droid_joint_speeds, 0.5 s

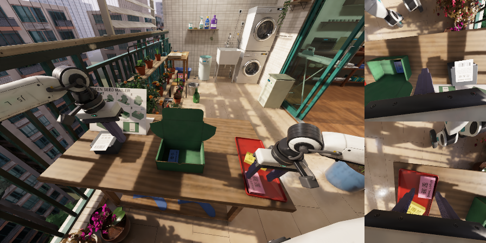R joints 96 100 -112 136 -109 77 -115, 295 -401 884, 12 -6 -99, 44 90 0, 69. L joints 95 27 -89 77 -83 83 -151, 560 100 1002, 8 -18 -98, 36 92 -14, 0. Torso joints 382. Base. Head -18 38. Camera 153 -27 1363, 75 -24 -62, -31 -95 0

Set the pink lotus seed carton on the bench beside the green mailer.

[-0.08, -0.07, -0.07, -0.05, -0.10, -0.12, 0.05, 0.48, 0.00, 0.00, 0.00, -0.01, 0.00, 0.00, 0.00, 1.00, 0.000, 0.000, 0.000, 0.000, 0.00, 0.00]
